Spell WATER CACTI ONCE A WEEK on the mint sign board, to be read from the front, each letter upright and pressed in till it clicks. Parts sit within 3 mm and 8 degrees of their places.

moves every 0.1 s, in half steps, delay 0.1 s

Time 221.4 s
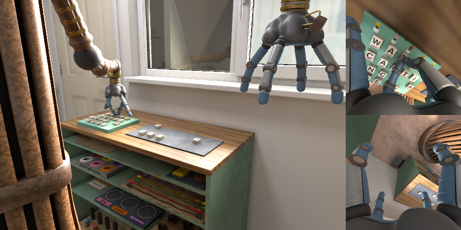C516 R568524394500600500431500573195t500390679i609500679m500609679r391500679e564413298 L413589599500600500571500570000t500507679i638500665m500491680r361500663e413504497

L546490463
L538502465
L522510481
L508522493
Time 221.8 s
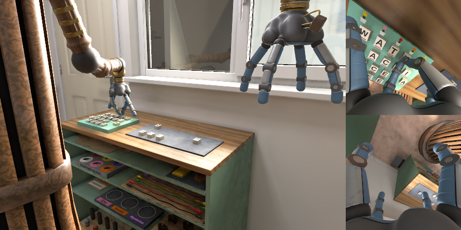C516 R568523394500600500431500573195t500390679i609500679m500609679r391500679e564413298 L421588593500600500571500570000t500507679i638500665m500491680r361500663e413506490

L502528499
L498520501
hold
hold
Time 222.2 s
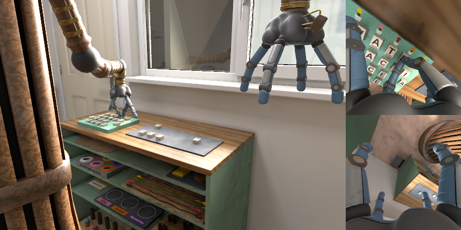C516 R568523393500600500431500573195t500390679i609500679m500609679r391500679e564413298 L422590593500600500571500570000t500507679i638500665m499491679r361500663e413506490

hold
L497498499
L501482497
L523480480
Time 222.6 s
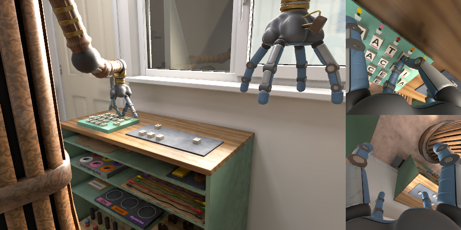C516 R568524394500600500431500573195t500390679i609500679m500609679r391500679e564413298 L422589593500600500571500570000t500507679i638500665m500491680r361500663e413506490

L546490463
L539502467
L521510479
L508520493
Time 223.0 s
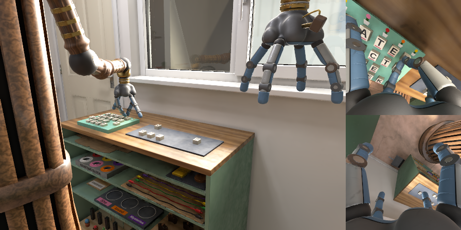C516 R568523394500600500431500573195t500390679i609500679m500609679r391500679e564413298 L430588587500600500571500570000t500507679i638500665m500491680r361500663e412508485

L500528500
L496520502
hold
hold
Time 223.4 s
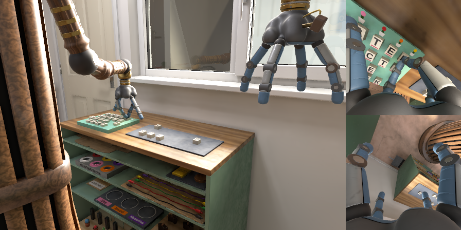C516 R568523393500600500431500573195t500390679i609500679m500609679r391500679e564413298 L431590586500600500571500570000t500507679i638500665m499491679r361500663e413508485

hold
L497490499t500498499i505500496
L496464500t500509501m501493501r498500498
L496454500502504499500t500528502i505500496m501474501r495500496
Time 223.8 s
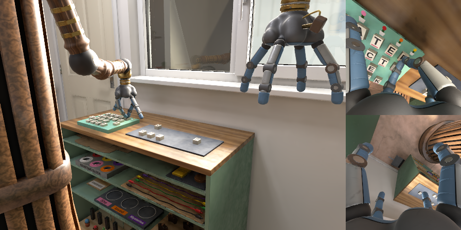C516 R569524394500600500431500573195t500390679i609500679m500609679r391500679e564413298 L431588586500600500571500570000t500507679i639500664m499491680r361500663e413508485

L492458498502510499500t500536501i505500496m500465501r493500494
L486448496500518500500t500533499i504500496m500465499
L485430497500524500500t500520498
L481414499498530501500i504500497
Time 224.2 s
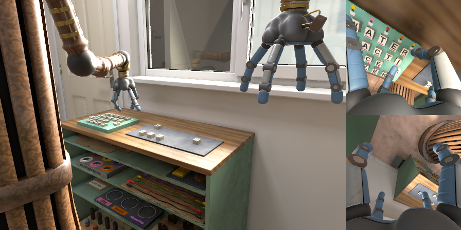C516 R568523394500600500431500573195t500390679i609500679m500609679r391500679e564413298 L429576586500600501578499562067t500544680i643500660m500458679r355500659e411509483

L479402500497534499500t500503499i503500497
L479406500497532499500i504500496
L481418499498528501500i502500498
L484440500498520501500i501500499
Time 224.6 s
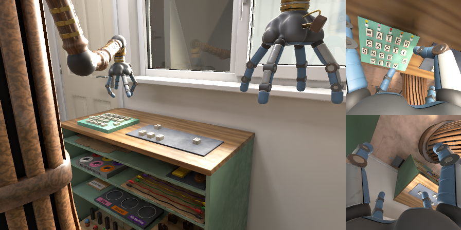C516 R568523394500600500431500573195t500390679i609500679m500609679r391500679e564413298 L426556585500600501591499541080t500550679i645500658m500451679r356500659e411509484

L490462499498514501500
L494482501
hold
hold
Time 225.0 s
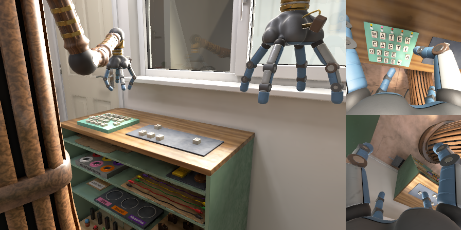C516 R568523394500600500431500573195t500390679i609500679m500609679r391500679e564413298 L424549585500600500594500533080t500550679i646500657m500450679r356500659e412508486

L497500499
hold
hold
hold
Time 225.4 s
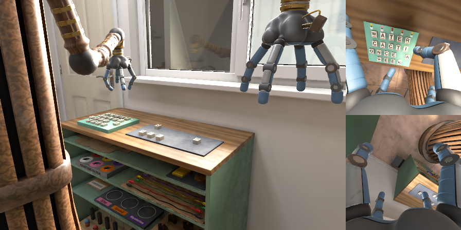C516 R568523394500600500431500573195t500390679i609500679m500609679r391500679e564413298 L424549585500600500594500533080t500550679i646500657m500450679r356500659e412508486

hold
hold
hold
hold
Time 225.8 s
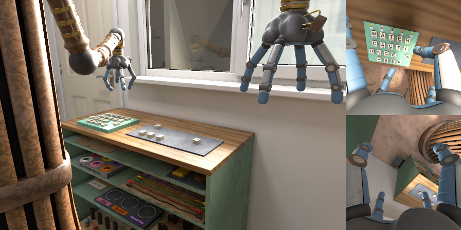C516 R568523394500600500431500573195t500390679i609500679m500609679r391500679e564413298 L424549585500600500594500533080t500550679i646500657m500450679r356500659e412508486

done
